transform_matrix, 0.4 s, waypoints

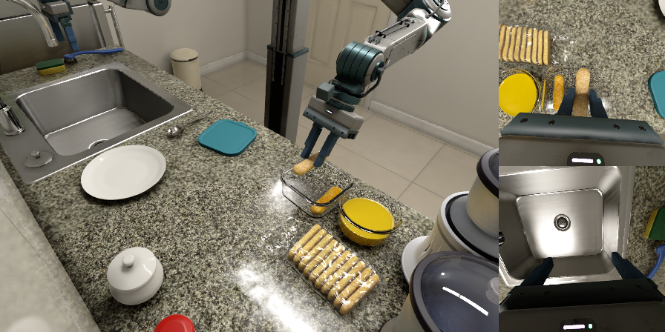R 725 -239 174, 0 0 -100, 0 -100 0, 110. L 549 610 100, 44 -4 -90, -10 -100 0, 27. Camera 1007 868 526, -53 -52 -67, -71 71 1
right matrix: 1.000 0.000 -0.001 0.725 0.000 -1.000 -0.001 -0.239 -0.001 0.001 -1.000 0.174; gripper: 0.110
left matrix: 0.891 -0.095 0.443 0.549 -0.084 -0.995 -0.045 0.610 0.446 0.002 -0.895 0.100; gripper: 0.027

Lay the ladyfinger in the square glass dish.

right matrix: 1.000 -0.001 0.000 0.725 -0.001 -1.000 0.000 -0.239 0.000 0.000 -1.000 0.174
left matrix: 0.892 -0.087 0.443 0.550 -0.076 -0.996 -0.042 0.613 0.445 0.004 -0.896 0.056; gripper: 0.025
